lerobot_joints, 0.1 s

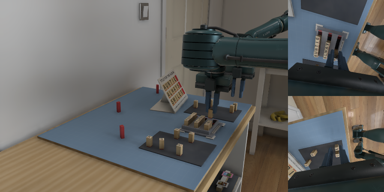R joints 103 57 -114 121 -90 75 -28, 383 -232 879, 0 0 -100, -100 0 0, 21. L joints 90 15 -97 98 89 -83 -6, 413 -3 885, 0 0 -100, -100 -2 0, 13. Torso joints 354. Base. Camera 152 860 1222, 50 -81 -31, -85 -52 -1
{"right_j1.pos": 103.3, "right_j2.pos": 57.2, "right_j3.pos": -114.2, "right_j4.pos": 120.8, "right_j5.pos": -90.1, "right_j6.pos": 75.2, "right_j7.pos": -28.0, "right_grip.pos": 19, "left_j1.pos": 90.5, "left_j2.pos": 14.9, "left_j3.pos": -97.1, "left_j4.pos": 97.7, "left_j5.pos": 89.3, "left_j6.pos": -83.2, "left_j7.pos": -6.1, "left_grip.pos": 12, "t1.pos": 354.4, "forward.pos": 0.0, "left.pos": 0.0, "turn_left.pos": 0.0}

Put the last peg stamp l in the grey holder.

{"right_j1.pos": 103.3, "right_j2.pos": 57.2, "right_j3.pos": -114.2, "right_j4.pos": 120.8, "right_j5.pos": -90.1, "right_j6.pos": 75.2, "right_j7.pos": -28.0, "right_grip.pos": 19, "left_j1.pos": 90.3, "left_j2.pos": 14.5, "left_j3.pos": -96.9, "left_j4.pos": 97.8, "left_j5.pos": 89.3, "left_j6.pos": -83.2, "left_j7.pos": -5.6, "left_grip.pos": 0, "t1.pos": 354.4, "forward.pos": 0.0, "left.pos": 0.0, "turn_left.pos": 0.0}
